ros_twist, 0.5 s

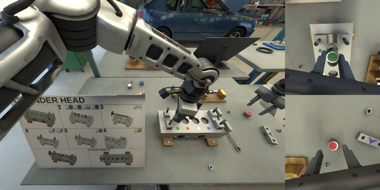R 407 -593 68, 0 0 -100, -97 -26 0, 50. L 328 -151 128, 0 0 -100, 97 -25 0, 30. Base. Head 0 47. Camera 120 0 478, 68 0 -73, 0 -100 0

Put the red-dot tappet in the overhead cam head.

right_twist: {linear: {x: -0.002, y: 0.002, z: -0.043}, angular: {x: 0.00, y: 0.00, z: 0.00}}
right_gripper: {position: 0.050}
left_twist: {linear: {x: -0.002, y: 0.001, z: -0.026}, angular: {x: 0.00, y: 0.00, z: 0.00}}
left_gripper: {position: 0.020}
cmd_vel: {linear: {x: 0.000, y: 0.000}, angular: {z: 0.000}}
head: {pan: 0.00, tilt: 0.00}
